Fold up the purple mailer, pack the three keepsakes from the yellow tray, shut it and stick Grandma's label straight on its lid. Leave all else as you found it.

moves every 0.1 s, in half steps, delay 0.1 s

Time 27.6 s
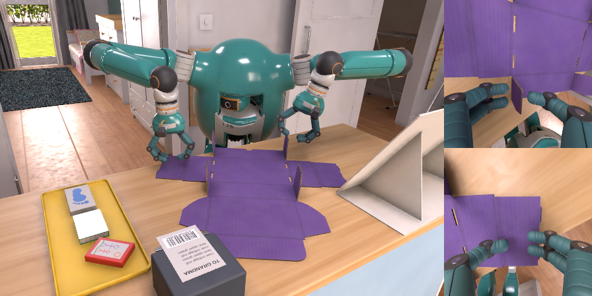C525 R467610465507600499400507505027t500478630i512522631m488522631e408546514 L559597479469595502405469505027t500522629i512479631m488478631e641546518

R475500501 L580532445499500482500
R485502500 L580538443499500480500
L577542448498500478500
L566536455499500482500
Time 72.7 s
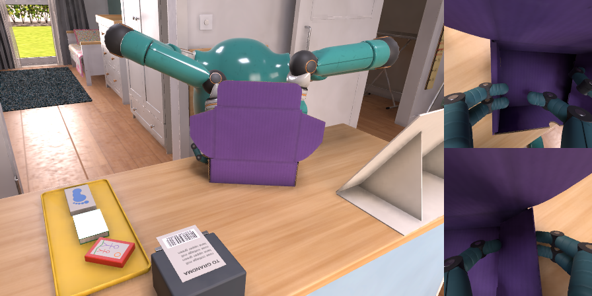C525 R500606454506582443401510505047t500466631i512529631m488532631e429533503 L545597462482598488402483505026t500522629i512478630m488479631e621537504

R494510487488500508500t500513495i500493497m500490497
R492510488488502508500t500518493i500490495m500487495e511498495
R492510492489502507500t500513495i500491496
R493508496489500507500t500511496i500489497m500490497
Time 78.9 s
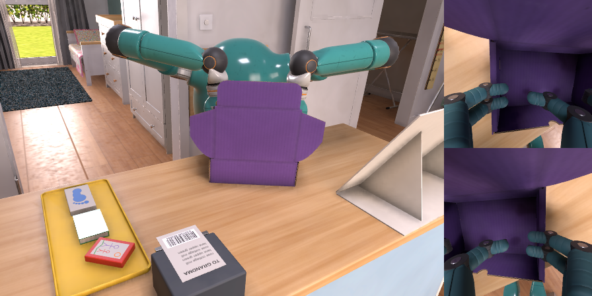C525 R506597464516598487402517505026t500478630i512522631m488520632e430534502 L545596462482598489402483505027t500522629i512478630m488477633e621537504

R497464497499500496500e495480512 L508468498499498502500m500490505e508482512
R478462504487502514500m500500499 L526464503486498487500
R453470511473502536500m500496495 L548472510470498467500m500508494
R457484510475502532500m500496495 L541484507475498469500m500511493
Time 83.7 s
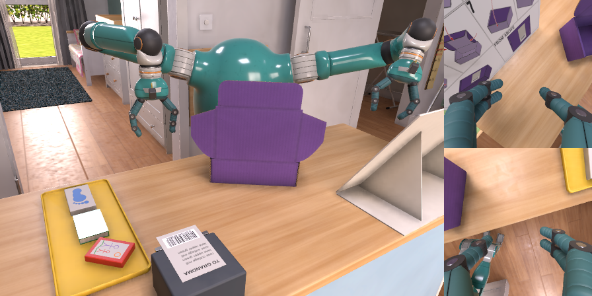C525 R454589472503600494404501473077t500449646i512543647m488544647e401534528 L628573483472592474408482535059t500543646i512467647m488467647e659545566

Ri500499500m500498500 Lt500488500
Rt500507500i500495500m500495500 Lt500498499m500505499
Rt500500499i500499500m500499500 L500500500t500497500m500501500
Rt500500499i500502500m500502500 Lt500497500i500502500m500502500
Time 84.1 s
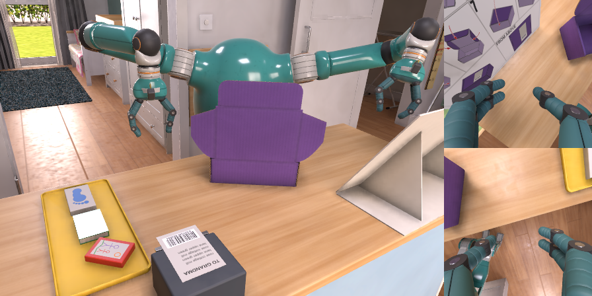C525 R454589472502600494404500472067t500456646i512540647m488541647e401534528 L628573483472592474408482536046t500534646i512471647m488471647e659545567

R500498500t500498500i500504500 Lt500492499i500505499m500504499
R499498502 L501498498t500498500i500501500m500501500
Lt500499500i500498500m500498500
hold
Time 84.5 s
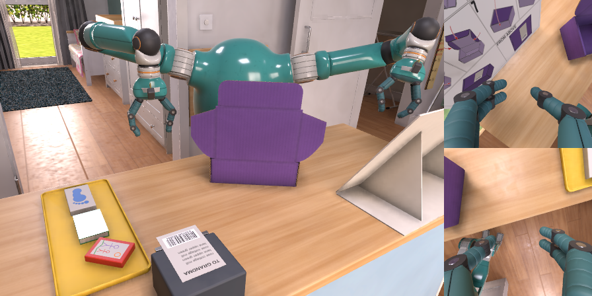C525 R454589472502600494404500472072t500455646i512543647m488543647e400534529 L629573483472593474408482535039t500530645i512473646m488473646e659545567

Li500498500m500498500
hold
B500499500
B501496502
B503492505
B505488507
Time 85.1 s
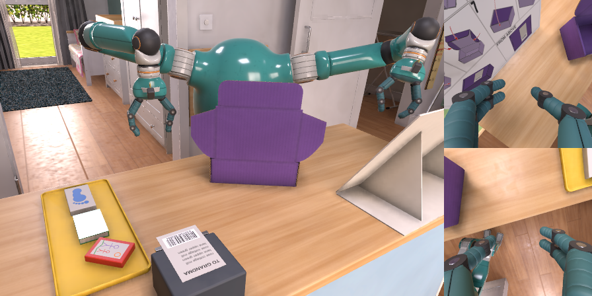C525 R453589472502600494404500472072t500455646i512544647m488544647e400534528 L629573483472592474408482535042t500530646i512471646m488471646e659545567

B506485509
B507481511
B509477513
B510474515
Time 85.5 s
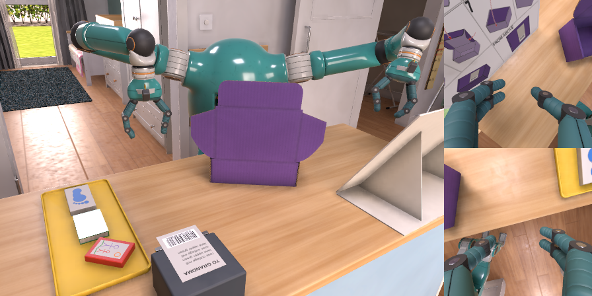C525 R450589468502600494405500470072t500455646i512544647m488544647e395534523 L625573483473592473407482533042t500530646i512471646m488471646e653545568

B511471517
B512469518
B513467519
B513465520
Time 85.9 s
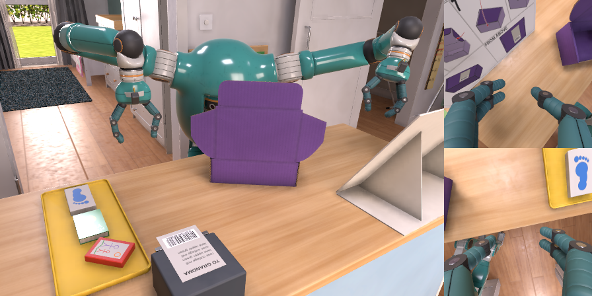C525 R444589460503600494406500465072t500455646i512544647m488544647e387534512 L618573484474592472406482528042t500530646i512471646m488471646e642545570

B514463521
B515462521
B515462522
B514462522
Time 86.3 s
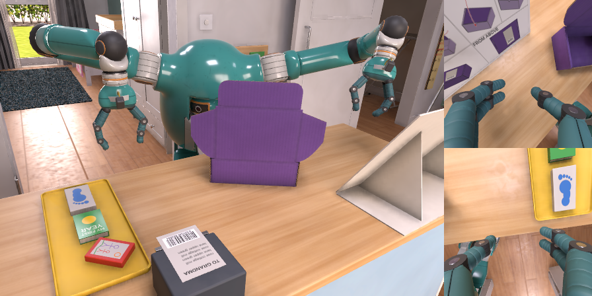C525 R437589449503600494409500459072t500455646i512544647m488544647e376534497 L609573484476592470404482522042t500530646i512471646m488471646e627545571

B514463522
B514464521
B514464521
B513466519
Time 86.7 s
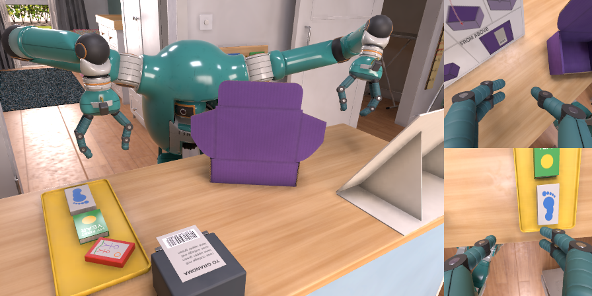C525 R430589437503600494412500453072t500455646i512544647m488544647e367534481 L600573484478592469403482516042t500530646i512471646m488471646e612545572

B512468518
B511471517
B511473516
B509476514
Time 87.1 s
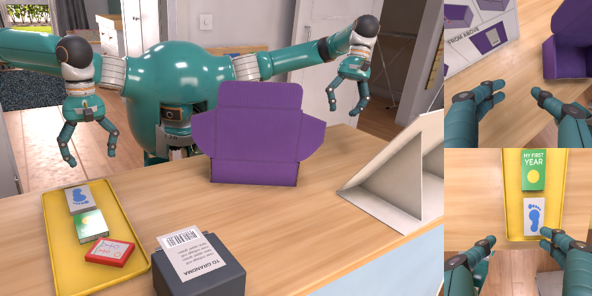C525 R425589427504600495414500448072t500455646i512544647m488544647e359534467 L592573483480592468402482510042t500530646i512471646m488471646e600545571

B508480511
B506484509
B505487508
B503491506
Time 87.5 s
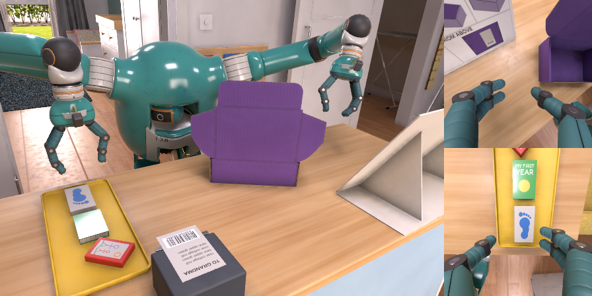C525 R422589420504600495416500445072t500455646i512544647m488544647e355534458 L587573481481593467402482507042t500530646i512471646m488471646e591545570

B502495503
hold
hold
hold
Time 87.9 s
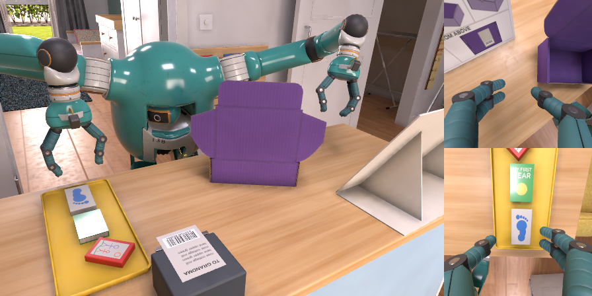C525 R422589418504600495417500444072t500455646i512544647m488544647e354534455 L585573481482593467402482506042t500530646i512471646m488471646e589545570

hold
hold
R494534500500506500500t500502500i500499500m500499500
R488566501500510500500t500506500i500496500m500496500
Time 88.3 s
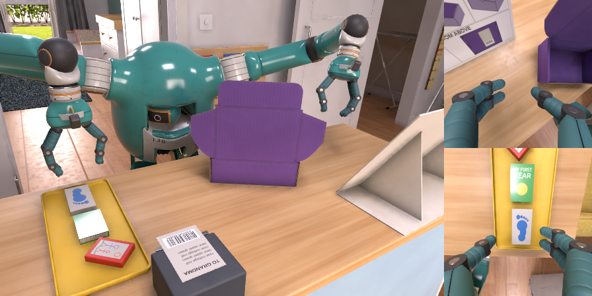C525 R422589418504600495417500445072t500455646i512544647m488544647e354534455 L585573481482592467402482506042t500530646i512471646m488471646e589545570

R488580501500510500500t500502500i500498500m500498500
R492578500498506501500t500506500i500495500m500495500
R496568499t500498500i500501500m500501500
R500554500t500498500i500501500m500501500
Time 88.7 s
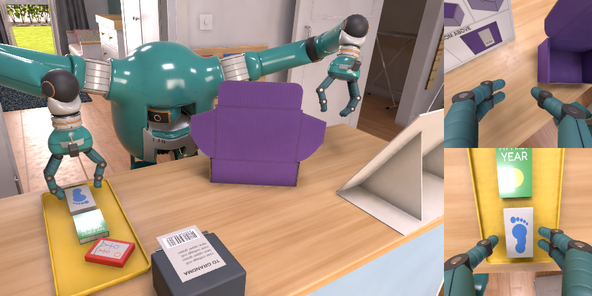C525 R419606418503600494413500450064t500460646i512540647m488540647e352539455 L585573481482593467402482506042t500530646i512471646m488471646e589545570

R500530500
R500510500
hold
hold
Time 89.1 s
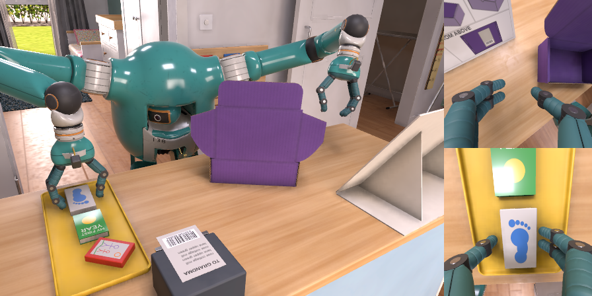C525 R420611418503600493413499450067t500457646i512542647m488541646e352541454 L585573481482592467402482506042t500530646i512471646m488471646e589545570

R500504500501500498500t500504500i500496500m500496501
Rt500512500i500488500m500488501
R500502500
Rt500503500i500498500m500496500
Rt500508498i500494499m500492499
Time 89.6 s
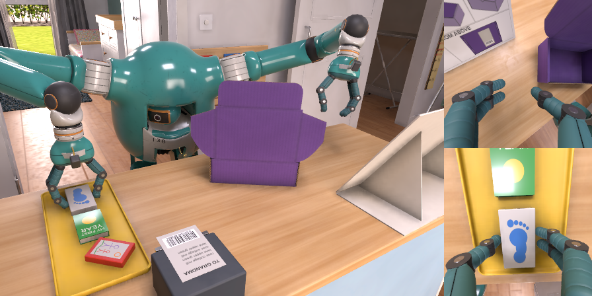C525 R419611418503600494413499450054t500465646i512535647m488537647e352541454 L585573481482592467402482506042t500530646i512471646m488471646e589545570

Rt500514496i500488497m500490498
Rt500515496i500486497m500488498
Rt500516496i500484497m500486498
R501500502
R501490502e499490504
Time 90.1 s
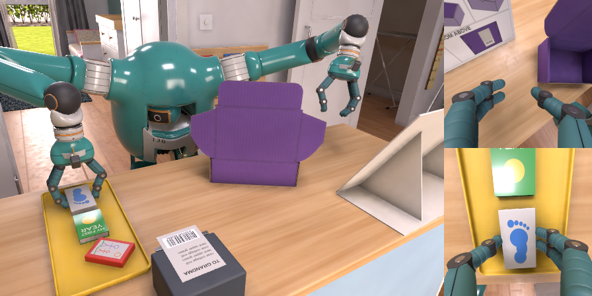C525 R420611418503600494413500450051t500467645i512535647m488535646e352541454 L585573481482592467402482506042t500530646i512471646m488471646e589545570

R501472502
R505432503500502500500
R511402511500506500500
R540414539500512500500
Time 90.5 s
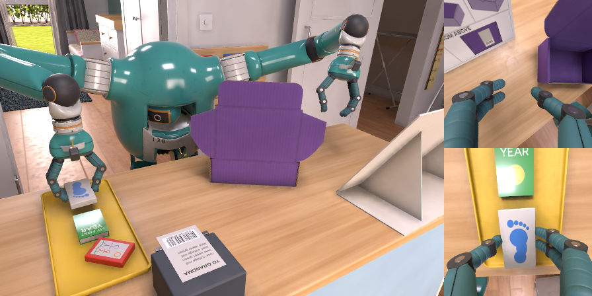C525 R420604418503600494413500450051t500467645i512534647m488535646e352538455 L585573481482593467402482506042t500530646i512471646m488471646e589545570

R568448568500518500500e538468486
R583472583500522500500e554464479
R586484586500524500500e565466474
R588488588502526499500e578464473
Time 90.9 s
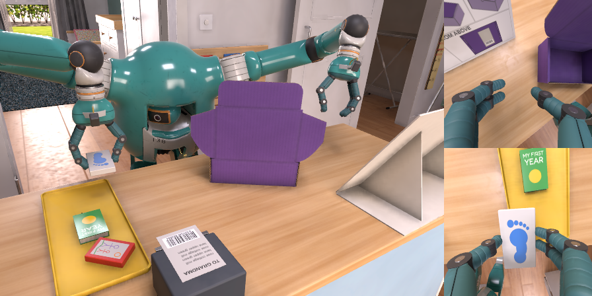C525 R433591430503600493408500462051t500467645i512534647m488534646e359531452 L585573481482593467402482506042t500530646i512471646m488471646e589545570

R588490588502526499500e587462476
R586490586502526499500e593460483
R586488586502526499500e601460489
R586488586500526500500e606474488
